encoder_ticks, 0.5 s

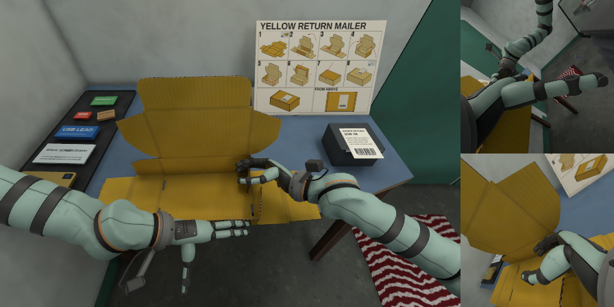R joints 37 48 -37 119 63 -31 110, 485 -24 898, -8 99 -9, 94 4 -33, 43, tips 13 12 104, 17 67 106, 3 67 105. L joints 95 64 -110 136 4 -22 84, 356 39 816, 8 -28 -96, -24 93 -29, 81, tips 92 12 56, 22 -121 81, 5 -128 86. Torso joints 171. Base. Head 0 35. Camera 192 0 1285, 67 0 -74, 0 -100 0
2472,2595,1627,3402,2763,1691,3295,43,13,12,104,17,67,106,3,67,105,3129,2778,793,3595,2097,1796,3009,81,92,12,56,22,-121,81,5,-128,86,171,0,0,2048,2049,2447

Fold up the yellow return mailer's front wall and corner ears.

2474,2596,1619,3393,2780,1695,3296,43,13,12,105,17,67,106,-2,69,105,3196,2766,754,3582,2148,1810,3002,81,91,14,55,22,-121,81,-4,-127,88,171,0,0,2048,2049,2447
